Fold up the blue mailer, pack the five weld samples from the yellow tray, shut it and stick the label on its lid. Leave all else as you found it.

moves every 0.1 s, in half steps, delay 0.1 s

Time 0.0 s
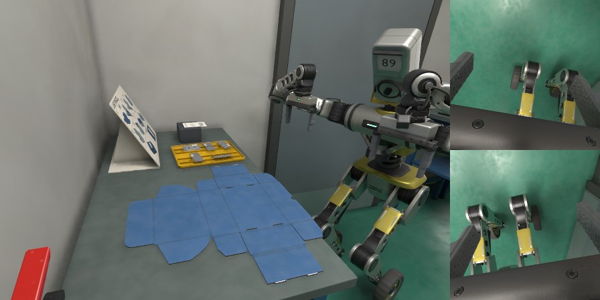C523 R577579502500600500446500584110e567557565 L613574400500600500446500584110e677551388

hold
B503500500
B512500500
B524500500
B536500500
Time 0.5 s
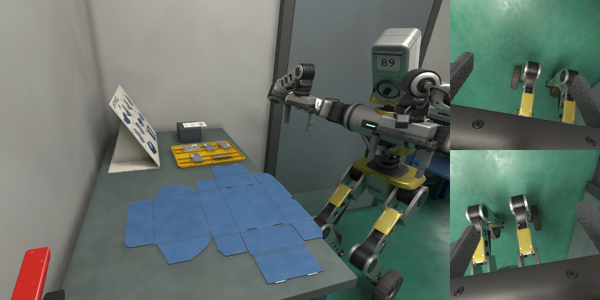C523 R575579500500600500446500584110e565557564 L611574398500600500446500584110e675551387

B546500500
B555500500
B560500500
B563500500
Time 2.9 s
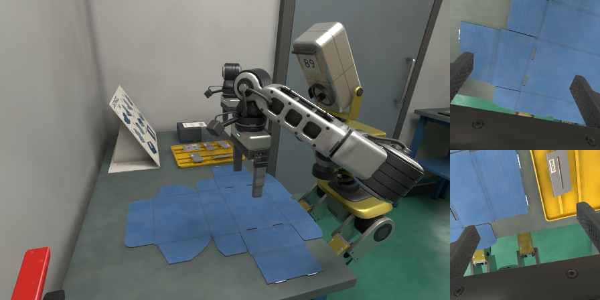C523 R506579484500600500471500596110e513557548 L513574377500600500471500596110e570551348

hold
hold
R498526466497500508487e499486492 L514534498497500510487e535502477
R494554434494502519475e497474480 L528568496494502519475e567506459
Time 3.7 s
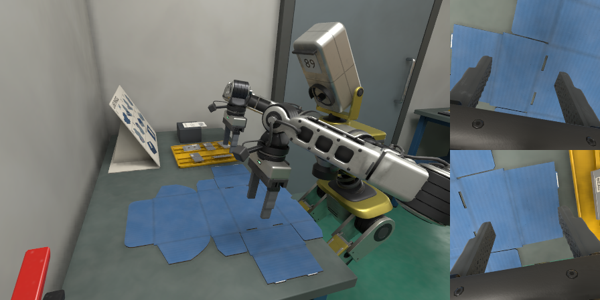C523 R504594466483599496472500596072e510554541 L521593375483598494472500596072e585556339

R498574440493502523500 L528582496495502521500e558542477
R505580457493502521500 L522580499497502521500e552538483
R507570477496500513500 L516564502498502512500
R509554493497500504497 L510548503499502504497
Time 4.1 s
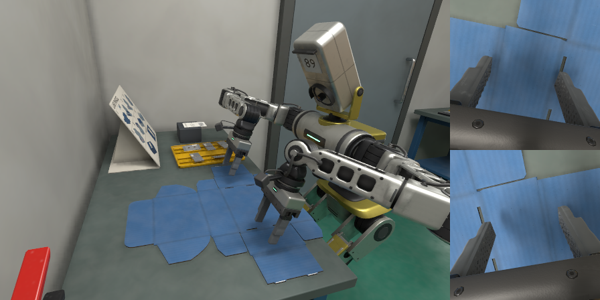C523 R504610455468594492474499596072e506558530 L526610375468594491473500596072e598565334

R506540501498500502497 L504536503500500502497
R502530502 L502528502
R500516500 L502516500
hold
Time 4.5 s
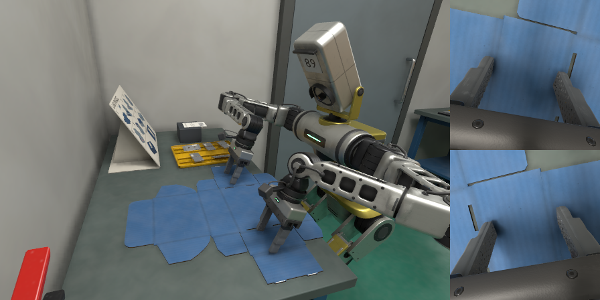C523 R505616455466594491474500596069e504562529 L527616376466593490473500596069e600568333

hold
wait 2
R473512481502498498500 L477512481
R445510465 L455510465501498496500
R430512456500496498500 L440510455502496498500
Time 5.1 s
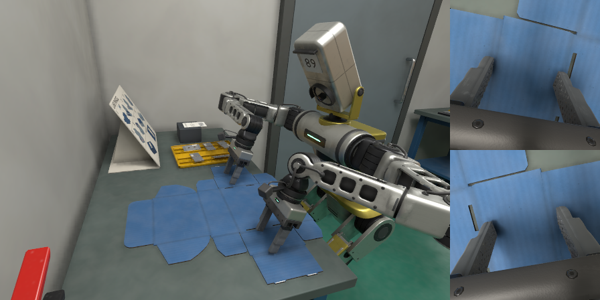C523 R504616454466594491473500596069e504562528 L526616375466593490473500596069e600568333

R432512458 L442510459
R443512465 L451510466500498500500
R458512473500498500500 L466510474
R476512485 L482510484
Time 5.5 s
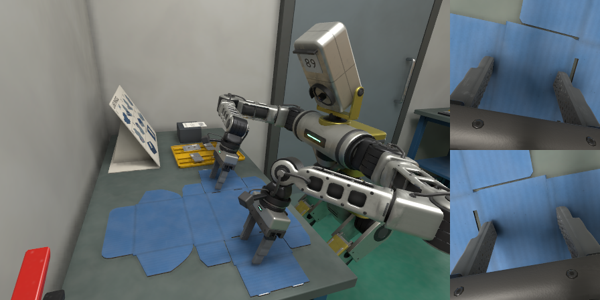C523 R491616445467594490471500596069e503564522 L515616366467594490471500596069e594568334

hold
L496510497
hold
R494508499500500498500 L494506497502500498500
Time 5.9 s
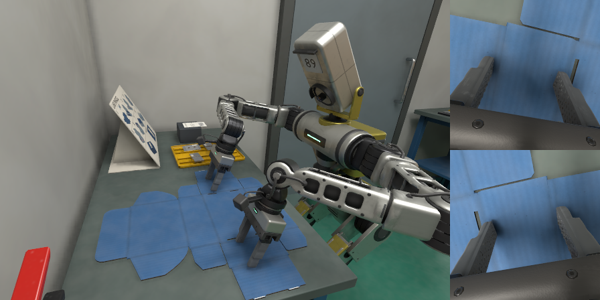C523 R488616443467594490471500596069e503564521 L513616365467594490471500596069e593568334

R486490498501500494500 L487490494503500494500
R476472499504500487460 L478472489504500487460e473478509
R466468504506500481460 L471466481504500483460
R457478511505500477460 L466478472505500479460
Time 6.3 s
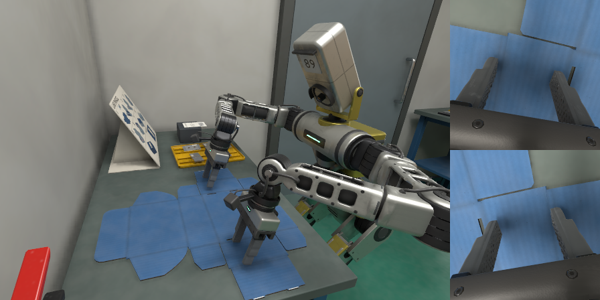C523 R485612443473596492471500596042e503563520 L510612363473596492471500596045e590566335

R451492512507500477471 L462492467507500475470
R451500512507500477500 L462500467507500475500
R449504514507500477500 L463504466507500477500
R453510514507500477500 L465508466505500477500
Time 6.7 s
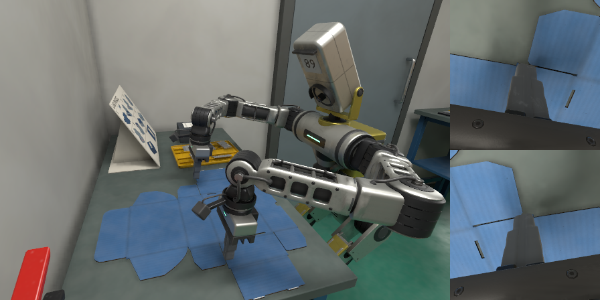C523 R474611446491600497471500596000e503563516 L502611356491600498471500596000e578564340

R467516510504500485500 L475516475502500486500
R478520505 L484520486501500496500
R490512503 L493512493500500500500
hold
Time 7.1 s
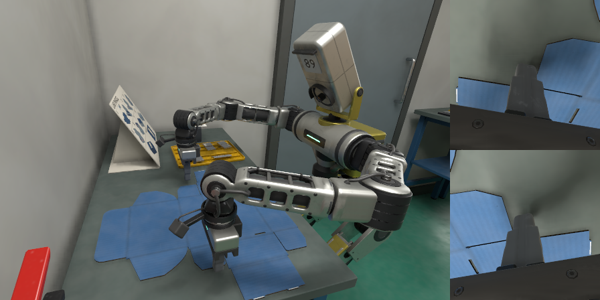C523 R468614447500600500471500596000e502565510 L497614351500600501471500596000e569564345

hold
hold
R499512494500502500500 L496512501
R498522488 L495522505
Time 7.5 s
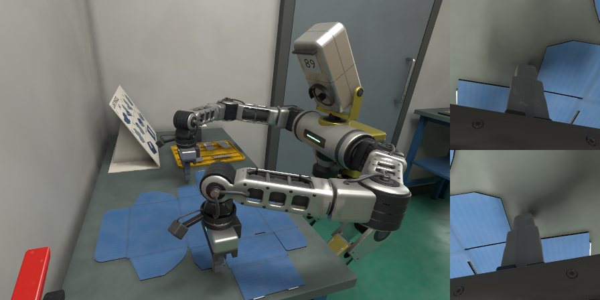C523 R467614448500600500471500596000e502566511 L497614351500600500471500596000e568565345

R500520486 L495522509
R501510490 L497512508
R503504492 L497504510
R503500490 L497500510
